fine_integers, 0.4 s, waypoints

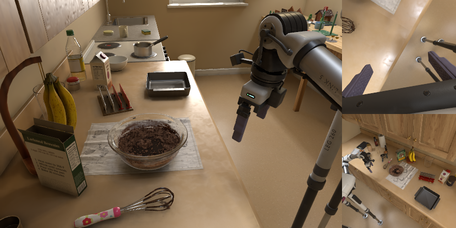R 529 -150 234, 1 -15 -99, -93 -36 5, 110. Base. Camera 920 212 559, -38 -77 -51, -89 45 -1
52919,-14986,23422,24935,-17068,1324,11000,0,0,0

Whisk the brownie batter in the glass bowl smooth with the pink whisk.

52890,-14968,23436,24936,-17071,1319,11000,5552,-3192,-16
